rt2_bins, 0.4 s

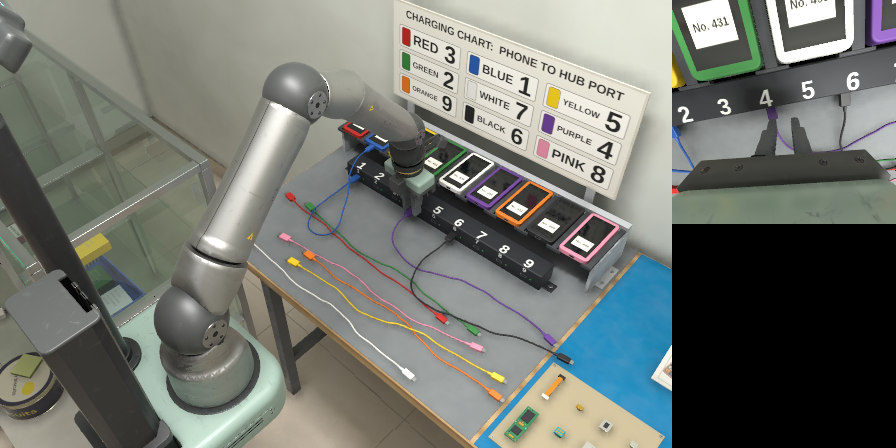R 620 47 882, 9 -1 -100, -10 -99 0, 20. Base. Camera -172 -628 1879, 45 54 -71, 72 -69 -7

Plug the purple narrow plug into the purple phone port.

0 114 73 145 129 129 36 209 128 128 128
